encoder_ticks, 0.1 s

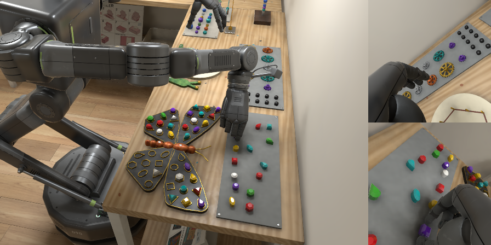R joints 104 2 -116 55 -96 100 -42, 608 -114 803, 0 0 -100, 4 -100 0, 11, tips 15 28 124, 15 65 125, 6 44 74, -9 40 66, -21 39 60. L joints 85 60 -53 130 66 -98 60, 449 232 961, 0 0 -100, -100 0 0, 96, tips 15 12 123, 21 -106 124, 4 -106 125, -13 -107 122, -28 -104 102. Torso joints 191. Base. Camera 583 -776 1467, -15 71 -69, 98 20 0
3229,2072,731,2675,959,3186,1572,11,15,28,124,15,65,125,6,44,74,-9,40,66,-21,39,60,3012,2726,1448,3524,2802,935,2735,96,15,12,123,21,-106,124,4,-106,125,-13,-107,122,-28,-104,102,191,0,0,2048

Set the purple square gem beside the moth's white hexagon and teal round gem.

3229,2072,731,2675,959,3186,1572,6,15,31,124,15,62,125,6,43,74,-9,40,66,-21,39,60,3012,2726,1448,3524,2802,935,2735,96,15,12,123,21,-106,124,4,-106,125,-13,-107,122,-28,-104,102,191,0,0,2048
